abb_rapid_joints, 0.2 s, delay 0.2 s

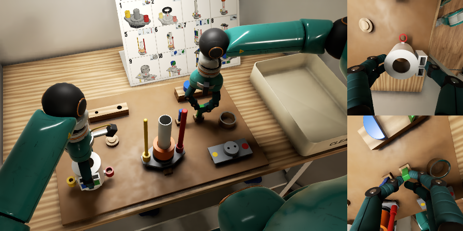R joints 64 68 -60 102 -99 83 11, 456 -288 80, 0 1 -100, -80 -60 -1, 3, tips 0 -10 145, 12 15 147, -12 5 144. L joints 77 34 -57 83 -106 97 -147, 505 77 118, 0 0 -100, -89 46 0, 74, tips 0 47 145, 12 -44 147, -12 -45 147. Torso joints 478. Base. Camera 145 207 770, 39 -47 -79, -72 -69 6
T_ROB_R: MoveAbsJ [64.0,67.5,-60.3,101.7,-99.2,82.7,10.6], vmax, fine, tool0;
T_ROB_R: g_MoveTo 3.4;
T_ROB_R: Set_thumb [0.0,-10.5,145.1];
T_ROB_R: Set_index [11.5,15.0,147.4];
T_ROB_R: Set_middle [-11.5,5.0,143.7];
T_ROB_L: MoveAbsJ [77.2,34.1,-57.3,83.3,-106.5,96.7,-147.3], vmax, fine, tool0;
T_ROB_L: g_MoveTo 74.3;
T_ROB_L: Set_thumb [0.0,46.7,145.5];
T_ROB_L: Set_index [11.5,-44.2,146.8];
T_ROB_L: Set_middle [-11.5,-45.2,146.7];
Set_torso [478.3];
Set_base [0.0,0.0,0.0];

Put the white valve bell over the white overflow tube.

T_ROB_R: MoveAbsJ [63.9,67.5,-60.3,101.7,-99.2,82.6,10.5], vmax, fine, tool0;
T_ROB_R: g_MoveTo 0.0;
T_ROB_R: Set_thumb [0.0,-4.5,142.1];
T_ROB_R: Set_index [11.5,3.3,143.0];
T_ROB_R: Set_middle [-11.5,6.0,143.7];
T_ROB_L: MoveAbsJ [89.3,37.1,-59.7,84.5,-94.7,100.2,-143.2], vmax, fine, tool0;
T_ROB_L: g_MoveTo 59.6;
T_ROB_L: Set_thumb [0.0,23.8,142.4];
T_ROB_L: Set_index [11.5,-24.3,144.8];
T_ROB_L: Set_middle [-11.5,-26.2,144.8];
